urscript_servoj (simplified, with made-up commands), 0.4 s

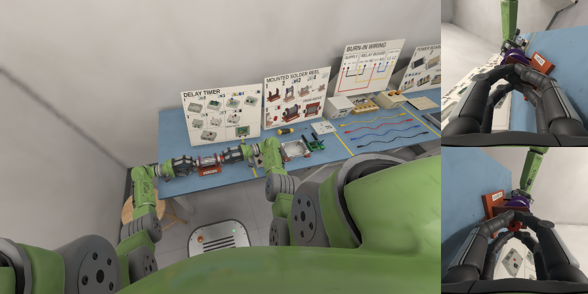R joints 23 -9 61 17 127 -139 -62, 449 -107 62, 0 99 -14, 0 14 99, 0, tips 20 -5 147, 18 3 146, -18 2 145, -18 -4 147. L joints 15 -4 32 45 134 -132 -35, 450 46 59, 0 -100 0, -42 0 -91, 0, tips 19 5 146, 18 -6 146, -18 -5 145, -18 6 145. Torso joints 696. Base. Head -13 57. Camera 101 -15 729, 53 -12 -84, -22 -98 0
right: servoj([0.4051, -0.1600, 1.0667, 0.3008, 2.2102, -2.4275, -1.0844])
right: rq_move(255)
right: set_thumb([0.020, -0.005, 0.147])
right: set_index([0.018, 0.003, 0.146])
right: set_middle([-0.018, 0.002, 0.145])
right: set_ring([-0.018, -0.004, 0.147])
left: servoj([0.2621, -0.0643, 0.5525, 0.7898, 2.3322, -2.2986, -0.6035])
left: rq_move(255)
left: set_thumb([0.019, 0.005, 0.146])
left: set_index([0.018, -0.006, 0.146])
left: set_middle([-0.018, -0.005, 0.145])
left: set_ring([-0.018, 0.006, 0.145])
set_torso([0.696])
set_base([0.000, 0.000, 0.0000])
set_head([-0.2183, 1.0005])

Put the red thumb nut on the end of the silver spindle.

right: servoj([0.4041, -0.1615, 1.0670, 0.3015, 2.2097, -2.4253, -1.0842])
right: set_thumb([0.019, 0.000, 0.145])
right: set_index([0.018, -0.002, 0.144])
right: set_middle([-0.018, -0.002, 0.145])
right: set_ring([-0.018, 0.002, 0.145])
left: servoj([0.2580, -0.0237, 0.4245, 0.9104, 2.3365, -2.2945, -1.4444])
left: rq_move(254)
left: set_thumb([0.018, -0.004, 0.142])
left: set_index([0.018, 0.008, 0.139])
left: set_middle([-0.018, 0.007, 0.139])
left: set_ring([-0.018, -0.006, 0.139])
set_base([0.000, 0.000, -0.0004])
